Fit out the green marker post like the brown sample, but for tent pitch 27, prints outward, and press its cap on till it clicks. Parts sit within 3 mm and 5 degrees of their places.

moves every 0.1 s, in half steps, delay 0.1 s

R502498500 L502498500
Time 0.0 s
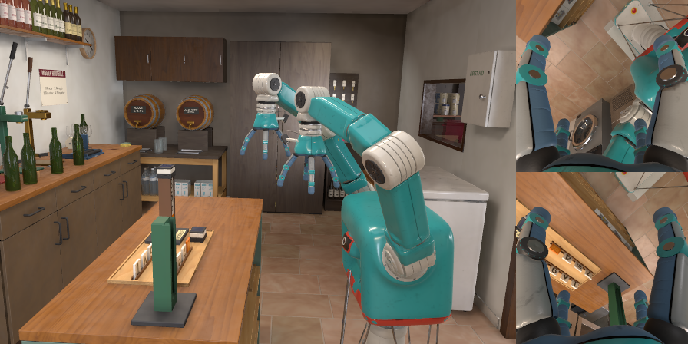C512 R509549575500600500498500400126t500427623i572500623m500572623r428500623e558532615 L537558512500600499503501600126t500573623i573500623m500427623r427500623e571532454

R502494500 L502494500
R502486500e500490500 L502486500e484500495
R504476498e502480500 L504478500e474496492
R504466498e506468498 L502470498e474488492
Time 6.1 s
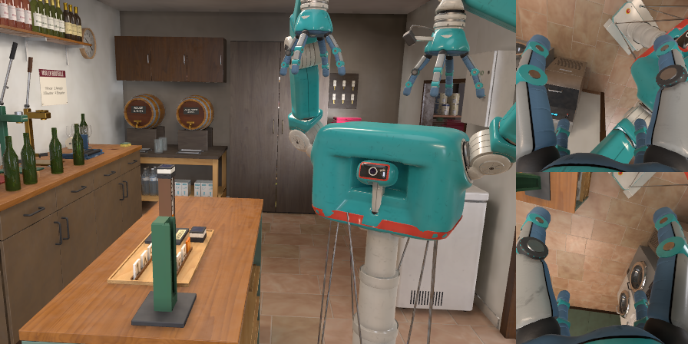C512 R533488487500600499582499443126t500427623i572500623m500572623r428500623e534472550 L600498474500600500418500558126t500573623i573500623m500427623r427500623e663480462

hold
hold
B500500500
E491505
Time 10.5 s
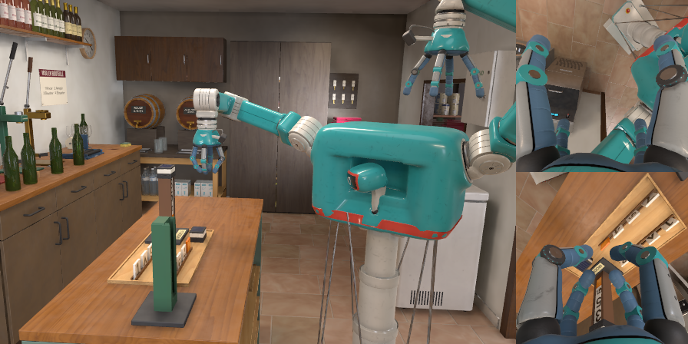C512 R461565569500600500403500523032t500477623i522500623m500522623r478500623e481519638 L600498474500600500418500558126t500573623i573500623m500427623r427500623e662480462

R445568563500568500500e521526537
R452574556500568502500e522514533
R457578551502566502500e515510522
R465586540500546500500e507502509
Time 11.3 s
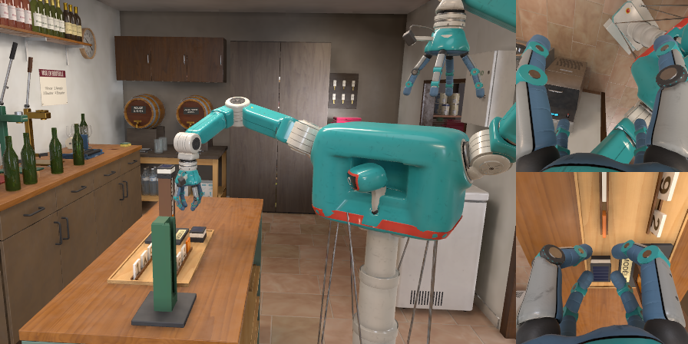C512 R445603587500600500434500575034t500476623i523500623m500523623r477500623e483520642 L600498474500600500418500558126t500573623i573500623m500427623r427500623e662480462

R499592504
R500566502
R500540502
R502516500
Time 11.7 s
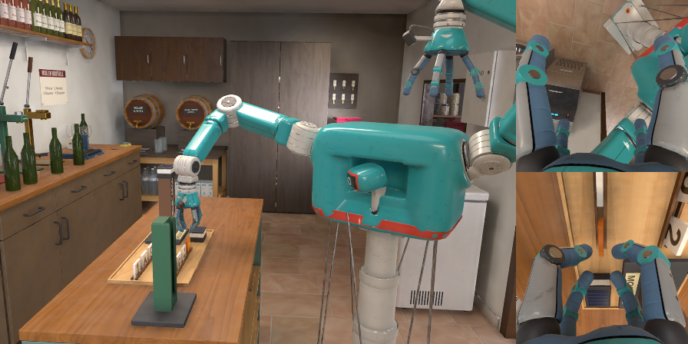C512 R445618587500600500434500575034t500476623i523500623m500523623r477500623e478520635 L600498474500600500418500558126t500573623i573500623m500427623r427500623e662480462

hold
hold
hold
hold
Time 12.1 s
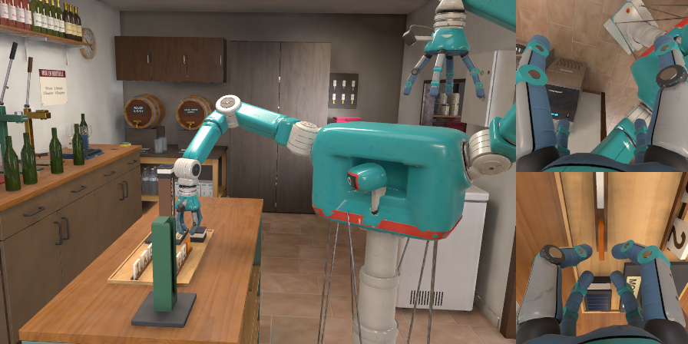C512 R445619587500600500434500575034t500476623i523500623m500523623r477500623e477520634 L600498474500600500418500558126t500573623i573500623m500427623r427500623e662480462

hold
R502496502
R502494502
hold
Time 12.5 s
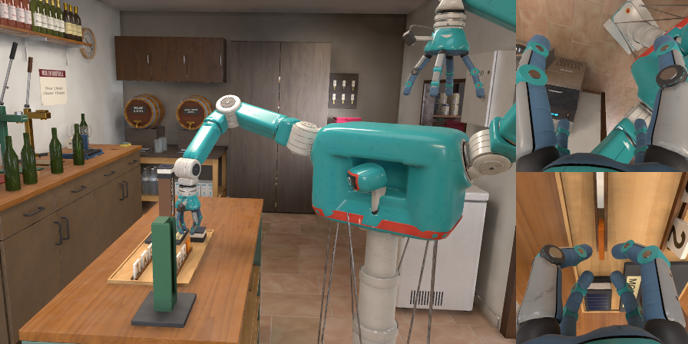C512 R445619587500600500434500575034t500476623i523500623m500523623r477500623e478520635 L600498474500600500418500558126t500573623i573500623m500427623r427500623e662480462

hold
hold
R500506498
R501516494500498500500t500505500i496500500m500496500r504500500
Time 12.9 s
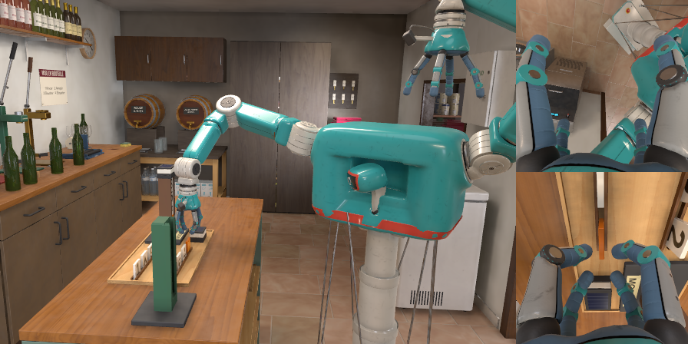C512 R445619587500600500434500575034t500476623i523500623m500523623r477500623e477520634 L600498474500600500418500558126t500573623i573500623m500427623r427500623e662480462

R501526490t500506500i495500500r505500500
R500534488502498500500t500506500m500495500
R499538494t500506500i495500500m500495500r505500500
R500536498t500506500i495500500m500495500r505500500e486520484
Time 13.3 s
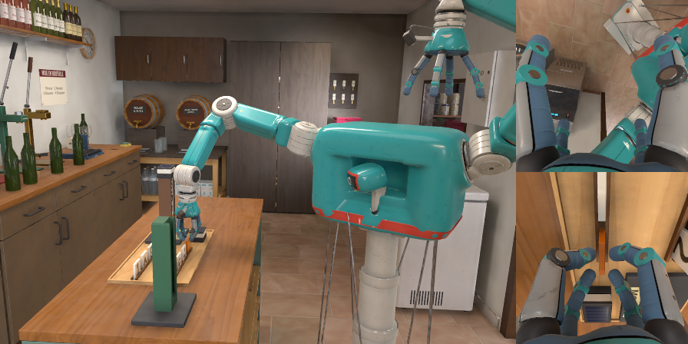C512 R445626585500600501433500574022t500483623i519500623m500519623r481500623e473522628 L600498474500600500418500558126t500573623i573500623m500427623r427500623e662480462

R502528502t500506500i495500500m500495500r505500500e491516491
R501520504t500506500i495500500m500495500r505500500
R498508498t500506500i495500500m500495500r505500500
Rt500500499i499500500m500499500r505500500
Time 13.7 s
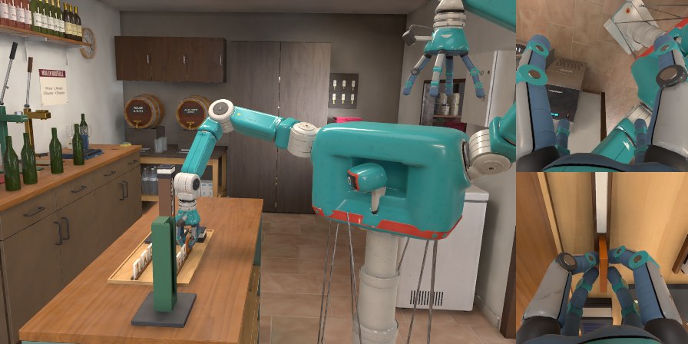C512 R445631585500600501433500574011t500489624i514500624m500514624r487500623e472524626 L600498474500600500418500558126t500573623i573500623m500427623r427500623e662480462

Rr505500500
Rt500503499i497500499m500497499r502500499
R500496500t500509496i490500495m500490495r508500495
R502484500t500514494i482500491m500483491r515500491
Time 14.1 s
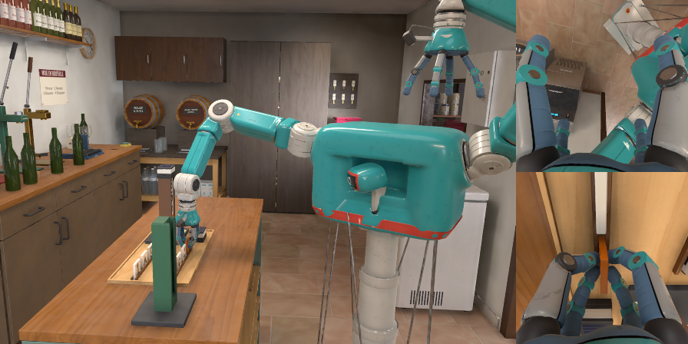C512 R445631585500600501433500574010t500490624i513500624m500513623r489500623e472524626 L600498474500600500418500558126t500573623i573500623m500427623r427500623e662480462

R500470500t500516491i479500487m500479488r519500488
R501444496r518500489
R502420486i480500488
R503412460
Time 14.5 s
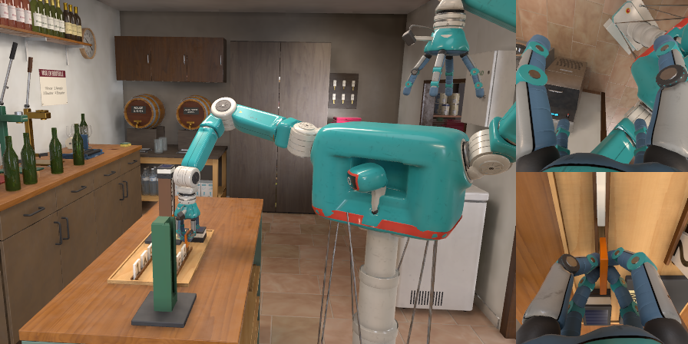C512 R445620583500600500433500574007t500491623i512500623m500512623r491500622e475521631 L600498474500600500418500558126t500573623i573500623m500427623r427500623e662480462

R504416436
R504424420
R503430412
R506434410
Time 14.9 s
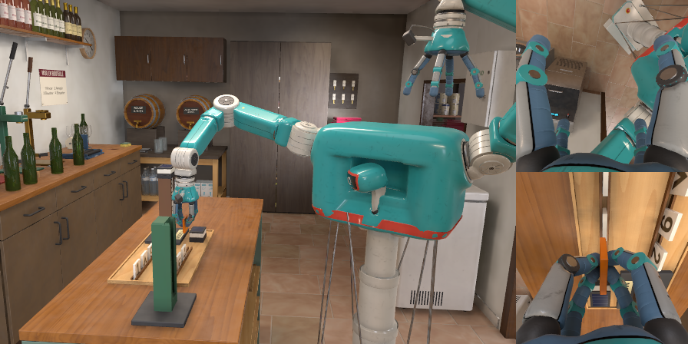C512 R446604567500600501433500574007t500491623i512500623m500512623r491500622e474519627 L600498474500600500418500558126t500573623i573500623m500427623r427500623e662480462

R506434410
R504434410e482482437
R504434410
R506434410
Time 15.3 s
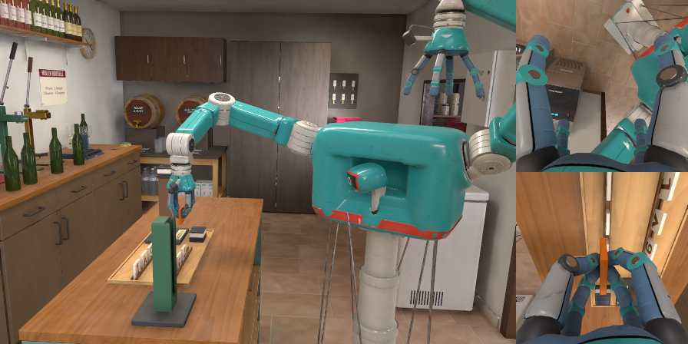C512 R447590548500600501433500574007t500491623i512500623m500512623r491500622e469516614 L600498474500600500418500558126t500573623i573500623m500427623r427500623e663480462

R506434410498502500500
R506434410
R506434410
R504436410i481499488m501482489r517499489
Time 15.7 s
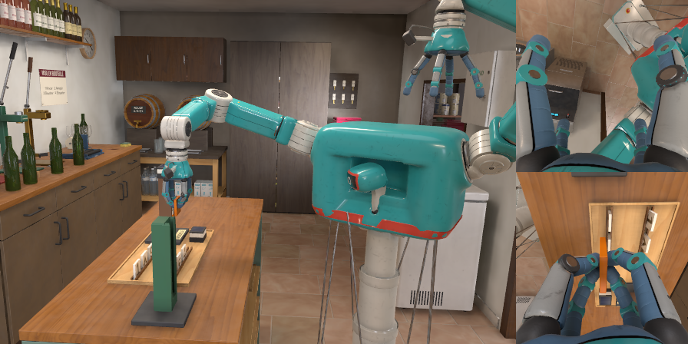C512 R448577528500600500434500575007t500491623i512500623m500511623r491500622e468513597 L600498474500600500418500558126t500573623i573500623m500427623r427500623e663480462

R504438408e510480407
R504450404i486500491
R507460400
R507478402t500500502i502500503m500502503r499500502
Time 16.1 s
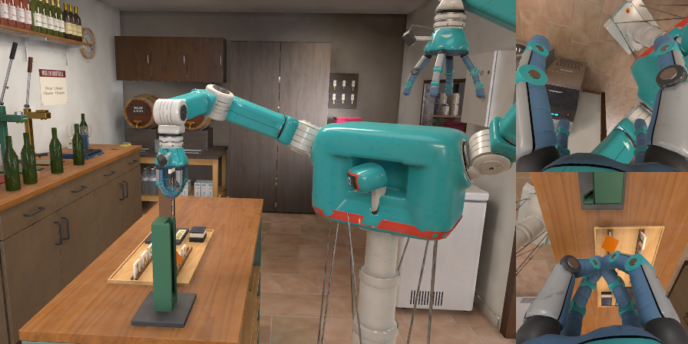C512 R448566507501600500434500575000t500495621i507500620m500507620r493500621e471510576 L600498474500600500418500558126t500573623i573500623m500427623r427500623e662480462

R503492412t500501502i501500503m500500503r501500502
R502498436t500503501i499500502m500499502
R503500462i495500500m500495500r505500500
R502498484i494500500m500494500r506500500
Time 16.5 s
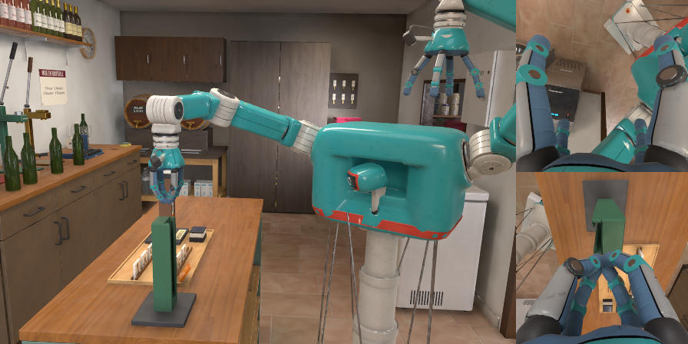C512 R449566492501600500434500575001t500494625i509500624m500508624r491500624e476513560 L600498474500600500418500558126t500573623i573500623m500427623r427500623e662480462

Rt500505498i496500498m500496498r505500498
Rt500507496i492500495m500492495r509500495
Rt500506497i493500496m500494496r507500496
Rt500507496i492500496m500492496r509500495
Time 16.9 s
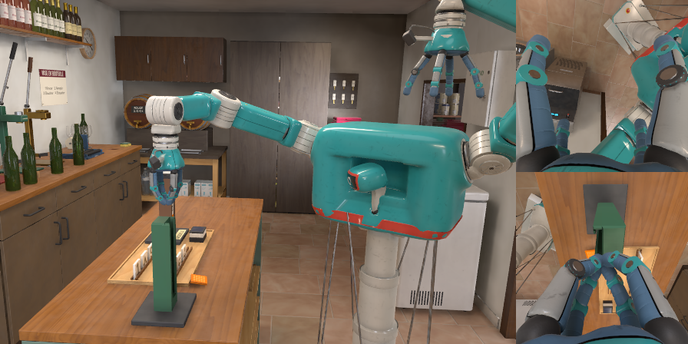C512 R449566492500600500434500575000t500495625i508500624m500507624r492500625e476514559 L600498474500600500418500558126t500573623i573500623m500427623r427500623e662480462

R502496502t500506497m500493497r508500496
R502486502t500497499i501500499m500501499r500500498
R502470500t500481500i516500500m500517500r483500500
R502444500t500472499i526500499m500527499r474500499
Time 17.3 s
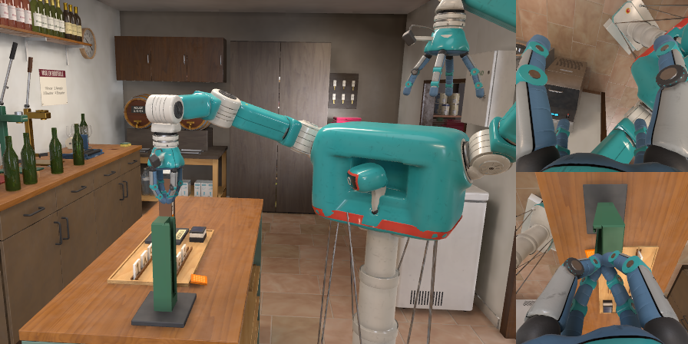C512 R449563492500600500434500575007t500489624i511500624m500510624r489500624e476513559 L600498474500600500418500558126t500573623i573500623m500427623r427500623e662480462

R503426504500498500500t500475499i525500500m500525500r475500500
R508432515502492502500i516500499r484500499
R513458528502484502500t500495499
R517502543503472504500i503500500
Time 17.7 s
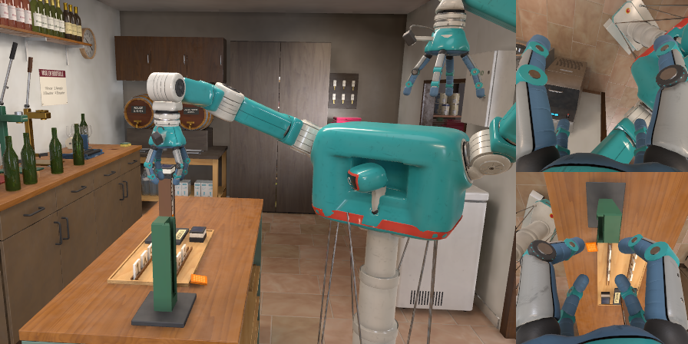C512 R451551494499600501429499571055t500465623i534500623m500534624r466500623e478508561 L600498474500600500418500558126t500573623i573500623m500427623r427500623e662480462

R523544555505462507500
R528570562505456509500e470502577
R530576562505454507500
R532578565505454507500
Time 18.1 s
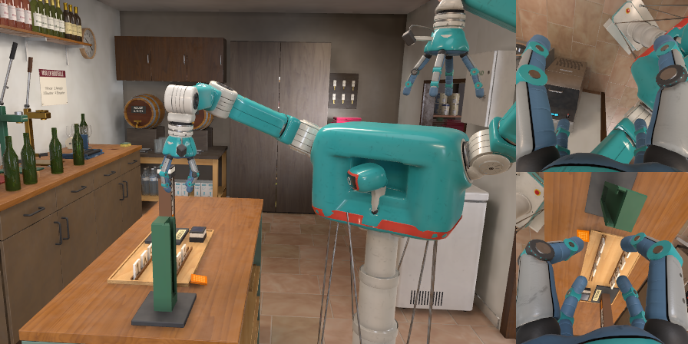C512 R456564506493600503411492546056t500465623i535500623m500535624r465500623e472508577 L600498474500600500418500558126t500573623i573500623m500427623r427500623e662480462

R530580564505454507500
R530580564505454507500
R530580564505456507500
R532580565505456509500
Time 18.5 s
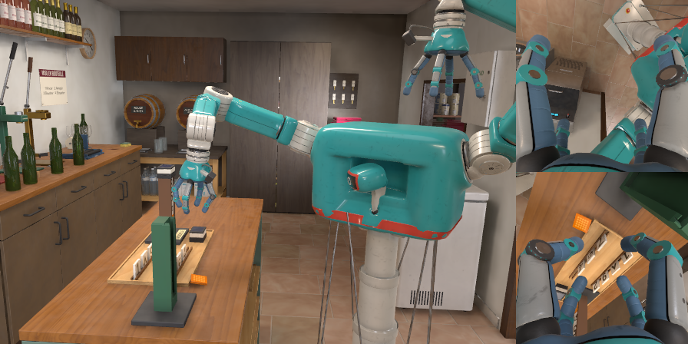C512 R462581520486599503402486514056t500465623i535500623m500535624r465500623e468513590 L600498474500600500418500558126t500573623i573500623m500427623r427500623e662480462

R530580562505456509500e493518541
R522578551505464505500e495518526
R514576534504476502500
R504576517502488502500
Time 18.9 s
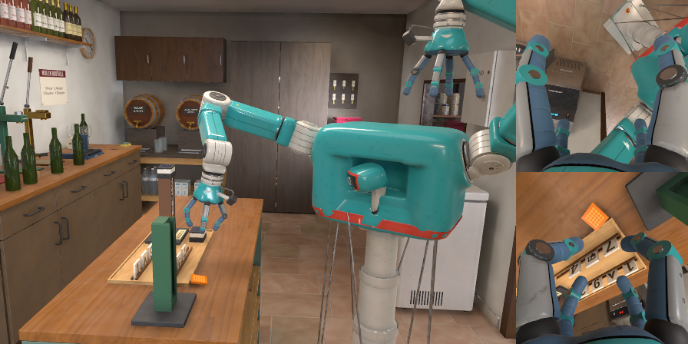C512 R466599531481598502403481487056t500465623i535500623m500535624r465500623e467517596 L600498474500600500418500558126t500573623i573500623m500427623r427500623e662480462

R499574506
R496572503
R496570501
R496558501
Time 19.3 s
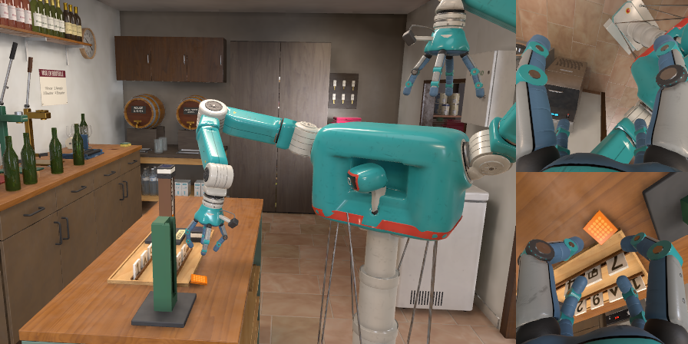C512 R466615531481598502403481485056t500465623i535500623m500535624r465500623e465525592 L600498474500600500418500558126t500573623i573500623m500427623r427500623e662480462

R494544501e496520483
R494534501e498516488
R494526501e500510488
Re501506492
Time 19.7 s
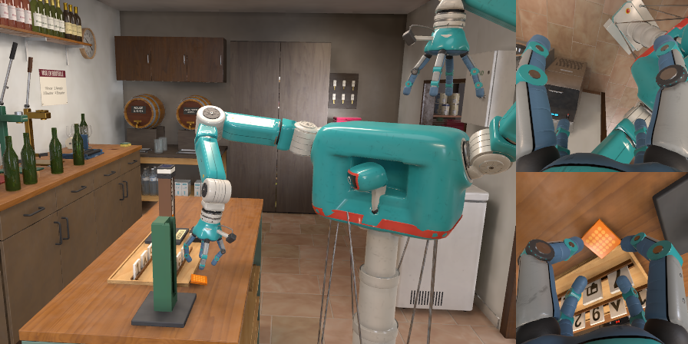C512 R464624532481598502403481486056t500465623i535500623m500535624r465500623e464529589 L600498474500600500418500558126t500573623i573500623m500427623r427500623e663480462

R500500500
hold
hold
R500508502498498500500
